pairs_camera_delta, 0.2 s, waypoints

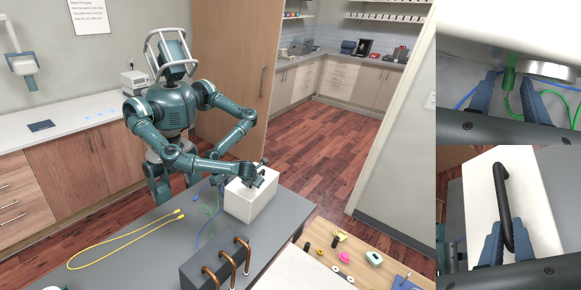R 163 161 1103, 26 30 92, 76 53 -38, 14. L 43 244 1202, 34 91 24, -62 41 -67, 34. Base. Camera 899, 2 -85 -53

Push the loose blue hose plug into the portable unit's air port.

R: position x=+2 y=+15 z=+7 rotation rx=-0.6 ry=-0.5 rz=+1.7 grip=-14 | L: position x=-5 y=-7 z=+2 rotation rx=-0.2 ry=+0.1 rz=-0.2 | base forward=+0 left=+0 turn_left=+0.0
